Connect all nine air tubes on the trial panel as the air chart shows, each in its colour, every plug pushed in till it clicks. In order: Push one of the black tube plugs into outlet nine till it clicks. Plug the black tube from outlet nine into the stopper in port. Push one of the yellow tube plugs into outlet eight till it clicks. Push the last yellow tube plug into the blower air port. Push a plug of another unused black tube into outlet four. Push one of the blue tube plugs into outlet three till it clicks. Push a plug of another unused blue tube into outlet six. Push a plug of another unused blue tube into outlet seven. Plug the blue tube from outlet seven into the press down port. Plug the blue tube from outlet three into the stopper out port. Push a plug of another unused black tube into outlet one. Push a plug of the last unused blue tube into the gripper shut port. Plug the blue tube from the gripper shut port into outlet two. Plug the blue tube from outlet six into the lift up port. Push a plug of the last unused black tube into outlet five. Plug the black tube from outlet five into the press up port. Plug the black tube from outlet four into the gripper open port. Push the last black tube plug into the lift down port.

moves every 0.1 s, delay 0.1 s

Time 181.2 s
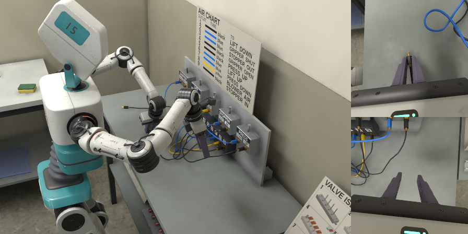C531 R533732572526596508528501404046e480685503 L468780684479586546590500543015e440686704

L504451506500520500500
L506454510500524501500
L510459517501527501500
L513465521501528500500e472477519
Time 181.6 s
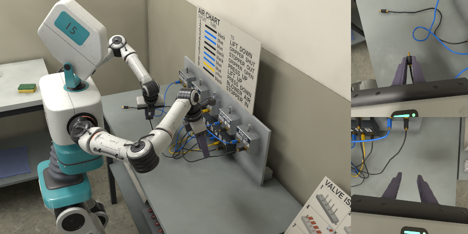C531 R533732572526596508528501404046e480685503 L470760686493587549599500515015e432673708

L515471525500528500500
L517475528500529500500
L519480531500529500500
L520484532501529500500
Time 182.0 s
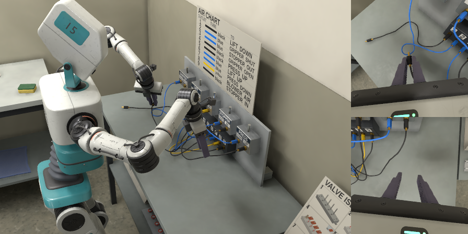C531 R533732572526596508528501404046e479685503 L476746697514587548596500472015e418667718

L521487534501529500500
L522489535501529500500
L524491536500529500500e467513521
L526493537500528500500e474513516
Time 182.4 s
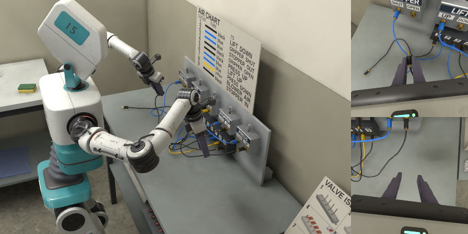C531 R533732572526596508528501404046e479685503 L485740712533586538575500434015e402671730

L528498535500524500500
L530505531501520500500
L531510522501513499500
L530512514500506499500
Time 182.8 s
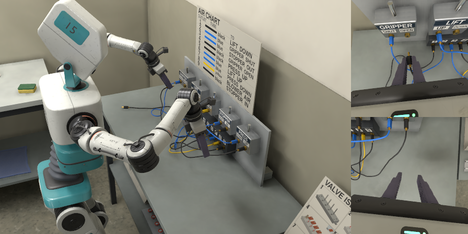C531 R533732572527596508528501404046e479685503 L497739728544587523546500411015e395677735

L523508508
L515503504
L506500501
R500500500
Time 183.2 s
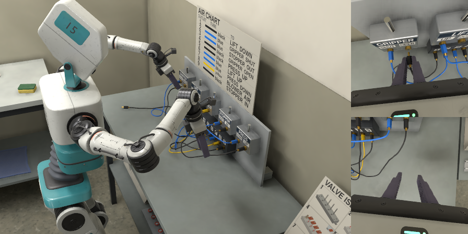C531 R533732572527596508528501404046e479685503 L506743733546587521542500409015e402679733

L500500500
hold
hold
L500500499500501500500
hold
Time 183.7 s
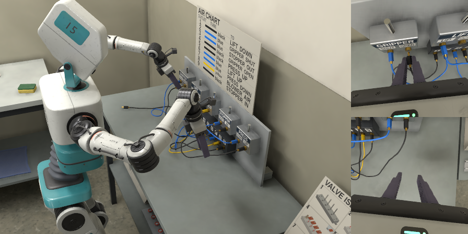C531 R533732572527596508528501404046e479685503 L507743733546586521541500409015e402679733

L501500500500501500500
L503499501
L505499502
L506500503
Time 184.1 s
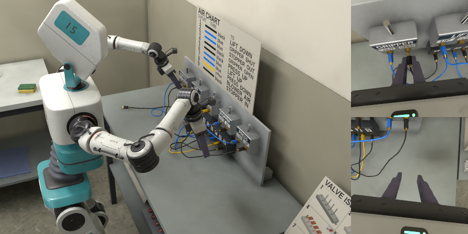C531 R533732572527596508528501404046e479685503 L508742733546586520540500408015e403680733

L508500503
L509501503
L510501504
L510501504
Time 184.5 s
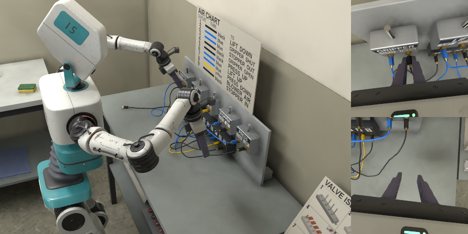C531 R533732572527596508528501404046e479685503 L510742734545587520541500409015e405680732

L511501504
L510501504501500498500
hold
L505501502
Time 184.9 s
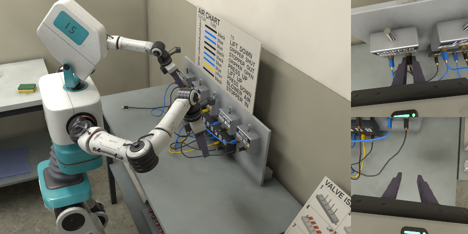C531 R533732572527596508528501404046e479685503 L511742735545587520541500409015e407680732

L500501500
L498501499
hold
hold
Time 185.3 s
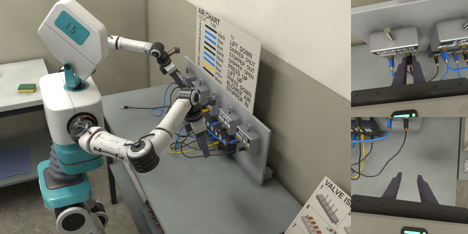C531 R533732572526596508528501404046e480685503 L511742735547586521540501409015e405680732

L498501498499500500511
L499501499
L499501499500500501500
hold
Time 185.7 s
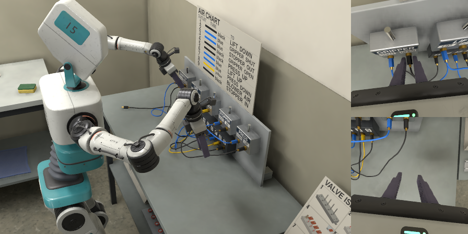C531 R533732572527596508528501404046e480685503 L511743735547586521540500409026e405680733

hold
hold
hold
hold
L500498500e499496499
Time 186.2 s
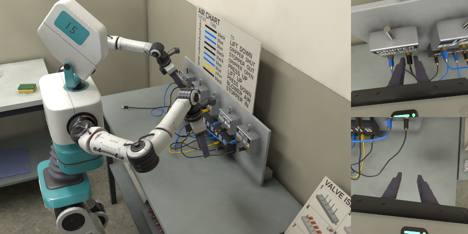C531 R533732572527596508528501404046e479685503 L510743734546586521541500409026e405680732

L495491498e495493500
L487484497e489491502
L472479499500494500500
L459479503500487501500
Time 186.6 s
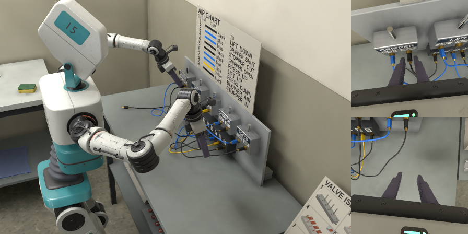C531 R533732572526596508528501404046e479685503 L506738734546586522542500409026e403677733

L454484507501479501500
L454490510501473501500
L457495511501470502500
L459497510501468502500
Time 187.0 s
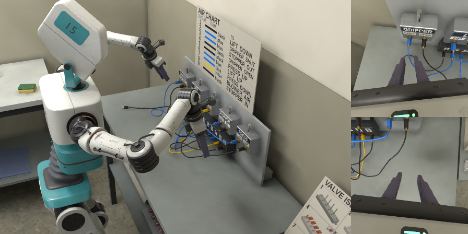C531 R533732572526596508528501404046e479685503 L487731736536586536569501428026e391673735

L461499510501467502500e502489495
L462499511501466503503
L464500511501466503500
L465501510501466503506
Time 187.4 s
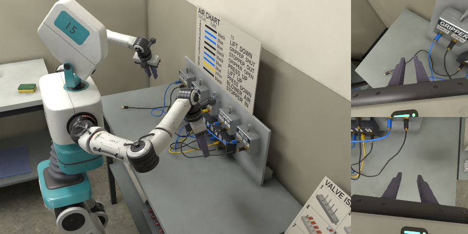C531 R533732572527596508528501404046e479685503 L470731740512586549595504469026e391670733

L465502509500466503500
L465504509500466503503
L466507509500466503500e504500498
L467509509499466502504e502502500
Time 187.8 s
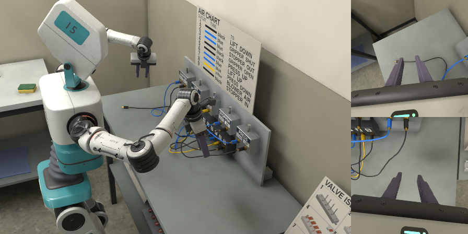C531 R533732572527596508528501404046e479685503 L454732744484586548598507520035e393669732

L468512509499466502500e501507503
L469517509499466502503e500510505
L472522508499467502500
L476526507499467501503
